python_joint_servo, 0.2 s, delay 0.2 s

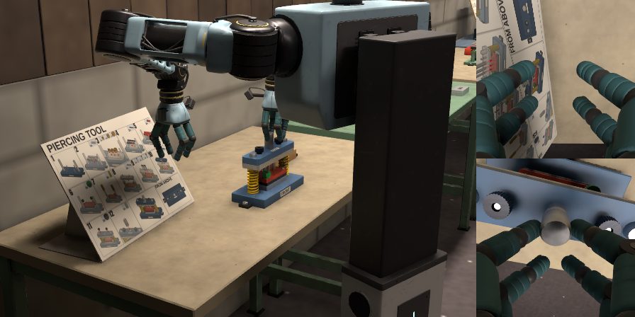R joints 81 46 -96 100 -99 79 -67, 474 -183 179, 0 0 -100, 54 -84 0, 21, tips 18 -18 131, 19 19 131, -19 13 129, -19 -13 130. L joints 97 36 -115 95 -86 69 -103, 486 153 190, 0 0 -100, -94 -34 0, 34, tips 18 25 131, 19 -25 131, -19 -25 131, -19 25 131. Torso joints 853. Base. Camera -849 992 665, 75 -59 -30, -62 -78 -1
right.servo_j([1.407, 0.794, -1.672, 1.740, -1.724, 1.376, -1.175])
right.gripper.move(0.021)
right.move_thumb(0.018, -0.018, 0.131)
right.move_index(0.019, 0.019, 0.131)
right.move_middle(-0.019, 0.013, 0.129)
right.move_ring(-0.019, -0.013, 0.130)
left.servo_j([1.692, 0.632, -2.000, 1.665, -1.503, 1.210, -1.798])
left.gripper.move(0.034)
left.move_thumb(0.018, 0.025, 0.131)
left.move_index(0.019, -0.025, 0.131)
left.move_middle(-0.019, -0.025, 0.131)
left.move_ring(-0.019, 0.025, 0.131)
torso.move(0.853)
base.move(0.000, 0.000, 0.000)

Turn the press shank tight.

right.servo_j([1.357, 0.750, -1.612, 1.730, -1.758, 1.410, -0.081])
right.gripper.move(0.006)
right.move_thumb(0.019, -0.013, 0.130)
right.move_index(0.018, 0.012, 0.129)
right.move_middle(-0.019, 0.012, 0.128)
right.move_ring(-0.019, -0.013, 0.129)
left.servo_j([1.691, 0.631, -2.000, 1.663, -1.502, 1.210, -1.798])
left.move_middle(-0.019, -0.024, 0.131)
left.move_ring(-0.019, 0.024, 0.131)
